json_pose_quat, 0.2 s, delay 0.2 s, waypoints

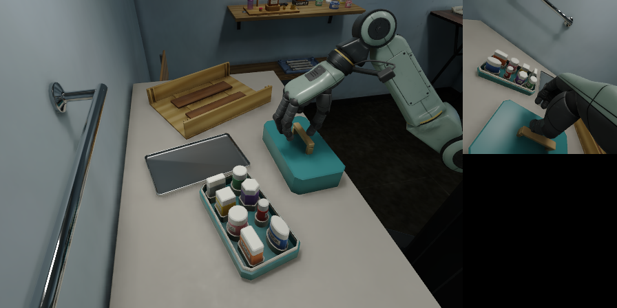R 480 -171 135, 3 4 -100, 100 3 3, 38, tips 19 28 149, 30 85 150, 8 85 150, -13 48 80. Base. Camera 739 336 553, -13 -73 -67, -99 17 0
{"arm": {"position": [0.480, -0.171, 0.135], "rotation": [0.002, -0.696, -0.717, -0.026], "gripper": 0.038, "thumb": [0.019, 0.028, 0.149], "index": [0.030, 0.085, 0.150], "middle": [0.008, 0.085, 0.150], "ring": [-0.013, 0.048, 0.080]}, "base": [0.000, 0.000, 0.000]}

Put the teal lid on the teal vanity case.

{"arm": {"position": [0.449, -0.209, 0.121], "rotation": [0.003, -0.681, -0.732, -0.005], "thumb": [0.019, 0.029, 0.149], "middle": [0.008, 0.084, 0.150]}}
